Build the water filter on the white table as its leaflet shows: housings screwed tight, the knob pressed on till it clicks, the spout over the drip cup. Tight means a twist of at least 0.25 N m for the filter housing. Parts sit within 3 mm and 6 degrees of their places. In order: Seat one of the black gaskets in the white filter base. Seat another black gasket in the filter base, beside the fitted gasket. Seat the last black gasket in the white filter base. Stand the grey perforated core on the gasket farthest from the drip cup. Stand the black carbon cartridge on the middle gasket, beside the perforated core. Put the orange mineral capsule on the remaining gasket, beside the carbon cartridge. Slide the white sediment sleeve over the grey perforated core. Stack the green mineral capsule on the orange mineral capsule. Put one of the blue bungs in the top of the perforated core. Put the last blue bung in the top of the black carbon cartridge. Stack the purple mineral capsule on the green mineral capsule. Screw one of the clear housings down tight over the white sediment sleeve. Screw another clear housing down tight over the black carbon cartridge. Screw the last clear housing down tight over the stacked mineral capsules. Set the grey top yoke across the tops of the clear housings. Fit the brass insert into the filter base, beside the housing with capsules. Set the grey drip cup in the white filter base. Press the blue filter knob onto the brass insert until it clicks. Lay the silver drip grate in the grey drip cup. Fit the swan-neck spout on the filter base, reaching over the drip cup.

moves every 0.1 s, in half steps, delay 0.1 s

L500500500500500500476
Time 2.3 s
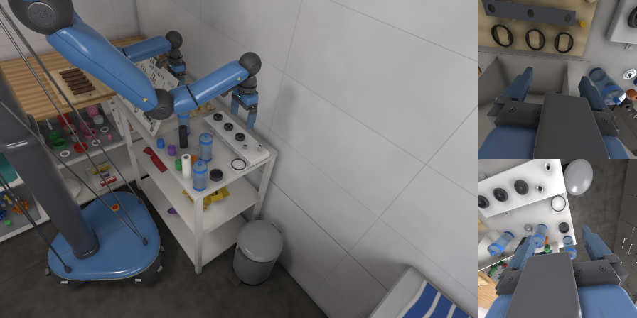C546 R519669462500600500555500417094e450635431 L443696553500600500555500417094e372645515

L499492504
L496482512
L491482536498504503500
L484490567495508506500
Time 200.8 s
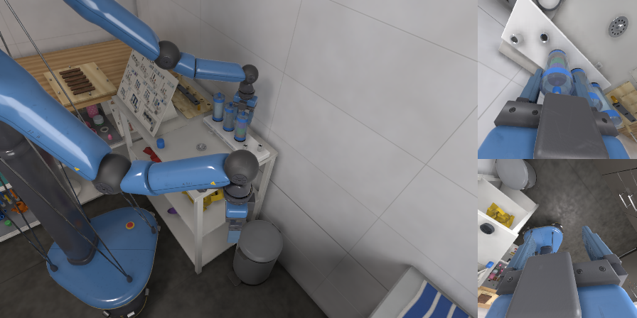C546 R511670349500600500503500400094e436636359 L524699500500600500410500544058e447622486

L499500502500600500510
L500500500500562500509
L500500500500520500500
hold
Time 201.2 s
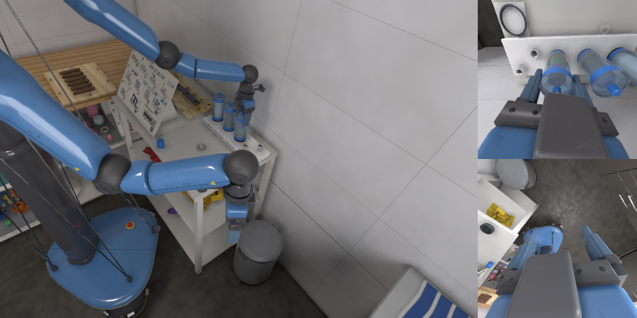C546 R511670349500600500503500400094e436636359 L524699500500600500458500591058e447622486

L500500500500500500500
L500498500
L500498500500492500500
L500500500500454500500
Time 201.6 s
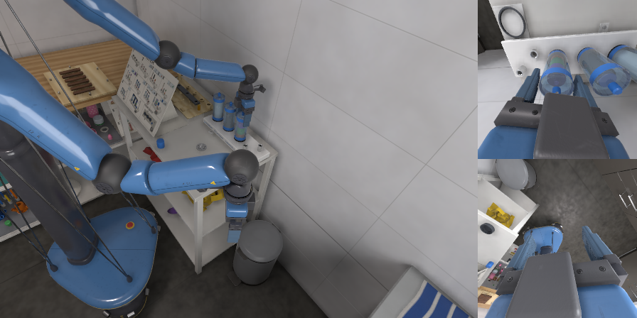C546 R511670349500600500503500400094e436636359 L524699500500600500459500591067e447621486

L500498500500412500500
L497498500500396500500
L497500500500394500500
L500500500500392500500
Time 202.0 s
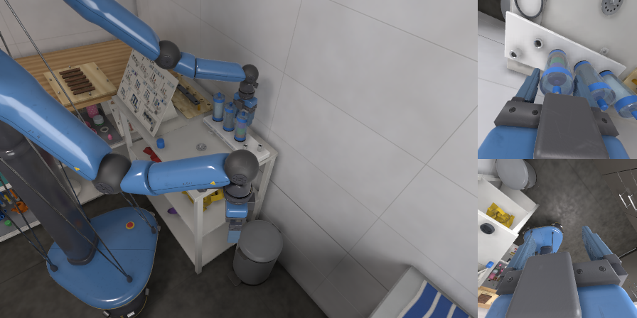C546 R511670349500600500503500400094e436636359 L524699500500600500417500555067e447622486

L501498498500392500500
L500498497500392500500
L498500499500392500500
L500500500500392500500
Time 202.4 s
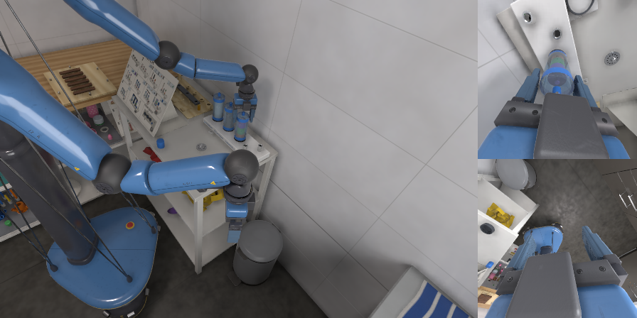C546 R511670349500600500503500400094e436636359 L524699500500600500403500475067e447622486

L500500500500392500500
L500498500500392500500
L500500500500392500500
L500500500500392500500
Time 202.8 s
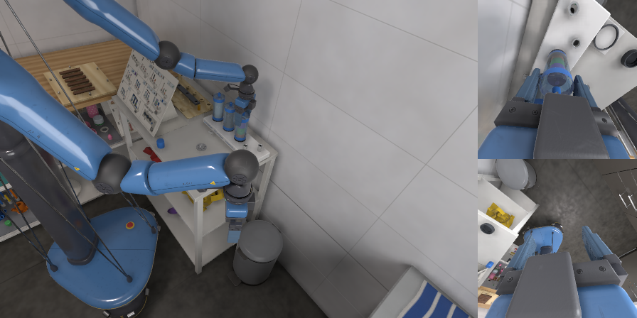C546 R511670349500600500503500400094e436636359 L524699500500600500454500411067e447622486

L500498500500392500500
L500498500500392500500
L500500500498394499500
L500500500498394499500
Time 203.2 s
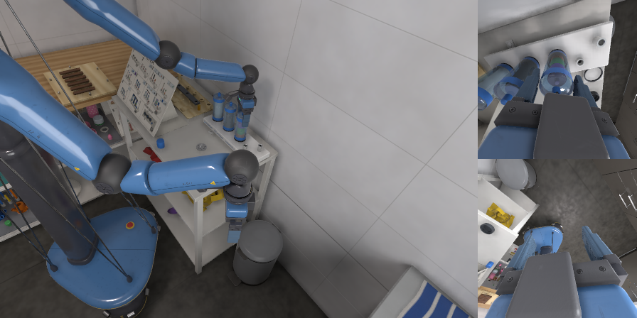C546 R511670349500600500503500400094e436636359 L524699500500600500535500406067e448621486

L499500502500392500500
L499498502500392500500
L500498500500392500500
L500500500500392500500
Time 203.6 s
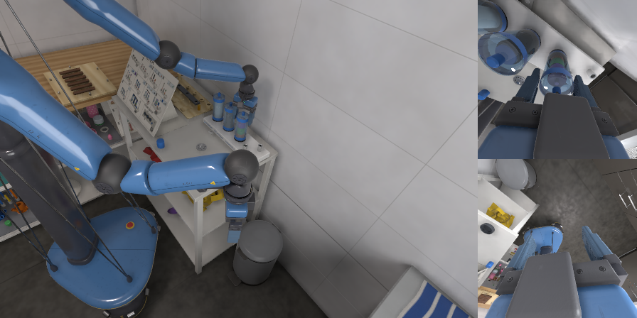C546 R511670349500600500503500400094e436636359 L524699500500600500593500463067e447621486

L500500500500400500478
L497500500500438500500
hold
hold
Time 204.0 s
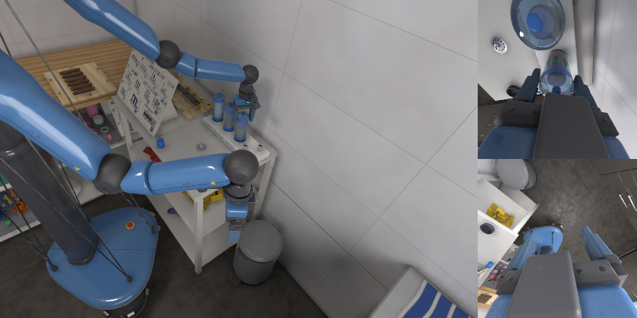C546 R511670349500600500503500400094e436636359 L524699500500600500595500530060e448621486

L500500500500508500500
L500500500500546500500
L500500500500588500500
L500500500500606500500
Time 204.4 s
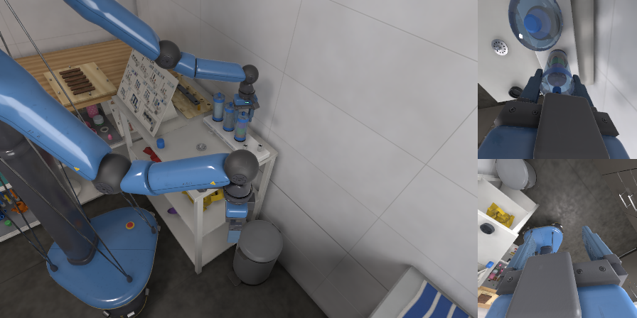C546 R511670349500600500503500400094e436636359 L524699500500600500599500516057e448621486

L500500500500608500500
L500500500500608500500
L500500500500608500500
L500500500500608500500
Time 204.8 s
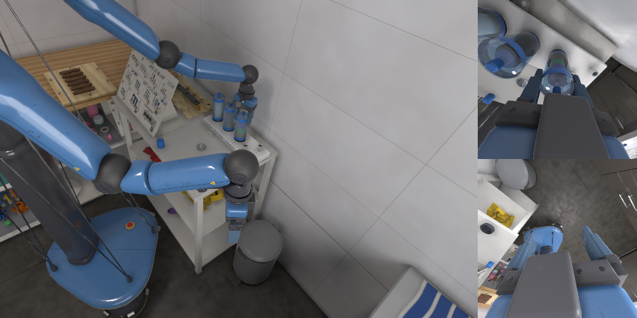C546 R511670349500600500503500400094e436636359 L524699500500600500578500438057e447621486

L498500499500608500500
L498500499500608500500
L498500499500608500500
L498500499500608500500
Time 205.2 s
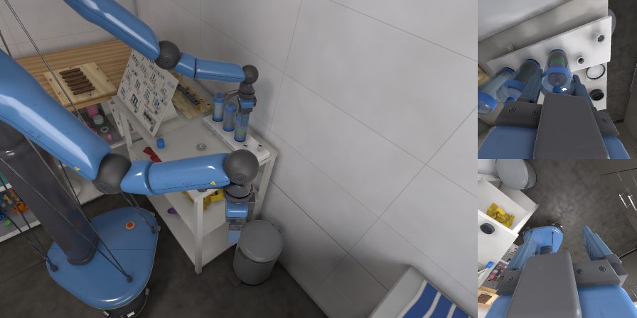C546 R511670349500600500503500400094e436636359 L524699500500600500506500400057e447622486

L498500499500608500500
L498500499500608500500
L498500499500606500500
L498500499500606500500
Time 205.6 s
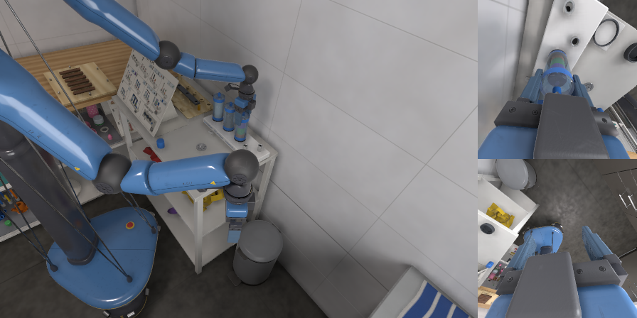C546 R511670349500600500503500400094e436636359 L524699500500600500430500428057e447622486

L497500500500608500500
L499500502500608500500
L499500502500608500500
L499500502500608500500
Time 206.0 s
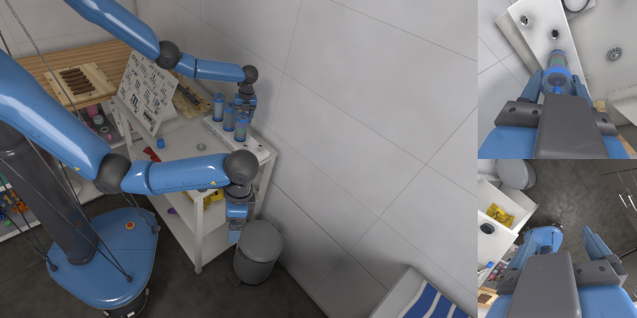C546 R511670349500600500503500400094e436636359 L524699500500600500400500503057e447621486

L499500502500608500500
L500500500500608500500
L500500500500600500510
L499500502500562500500
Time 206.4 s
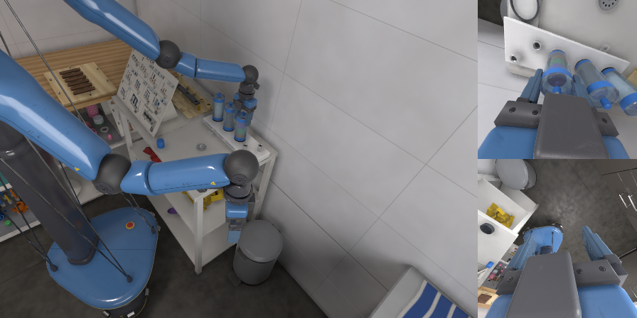C546 R511670349500600500503500400094e436636359 L524700500500600500435500576057e448621486

L499500502500522500500
hold
hold
L500498500
